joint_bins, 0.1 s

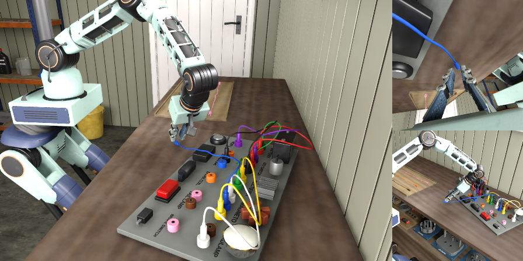R joints 8 58 -37 78 43 95 7, 463 -147 43, -29 54 -79, -88 -47 0, 19. Torso joints 266. Base. Camera 600 -1015 446, -8 91 -40, 100 9 0

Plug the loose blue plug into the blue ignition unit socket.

128 129 129 128 128 126 128 34 128 128 128 128
